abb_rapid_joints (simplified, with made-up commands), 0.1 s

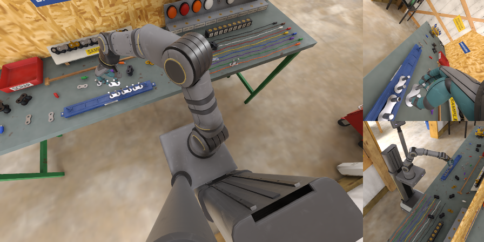R joints -15 24 18 90 21 38 -61, 482 305 104, 14 -5 -99, 27 96 -1, 33, tips 13 16 105, 20 61 106, 5 62 105. Torso joints 513. Base. Camera -8 138 579, 34 -14 -93, -37 -93 0
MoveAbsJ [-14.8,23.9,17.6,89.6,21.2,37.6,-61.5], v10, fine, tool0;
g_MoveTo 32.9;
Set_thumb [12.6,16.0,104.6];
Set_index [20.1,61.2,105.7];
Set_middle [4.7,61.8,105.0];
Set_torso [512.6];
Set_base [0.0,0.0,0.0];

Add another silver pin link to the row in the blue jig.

MoveAbsJ [-23.3,34.2,19.1,75.4,15.2,44.0,-62.2], v600, fine, tool0;
g_MoveTo 18.3;
Set_thumb [13.7,23.6,103.6];
Set_index [19.3,57.2,105.1];
Set_middle [4.9,58.7,104.1];
Set_base [0.0,0.1,0.0];
